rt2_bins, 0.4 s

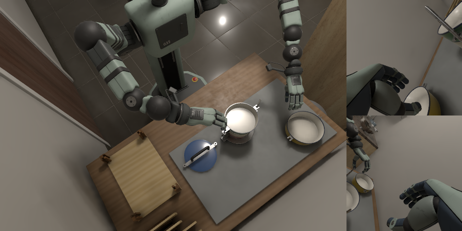R 586 -87 345, 23 33 -91, 53 75 41, 40, tips 13 13 104, 17 66 105, 3 66 105, -10 66 103. L 614 261 145, 40 -20 -89, -79 42 -45, 39, tips 12 -14 104, 17 -66 105, 3 -65 105, -10 -66 103. Base. Camera 802 -250 1031, -41 8 -91, 48 87 -14

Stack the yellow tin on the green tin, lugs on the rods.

0 128 128 128 128 128 128 128 128 128 128 128 128 128 128 128 128 128 128 128 145 154 96 127 130 141 129 128 128 128 128 128 128 128 128 128 128 128 128 128 128 128
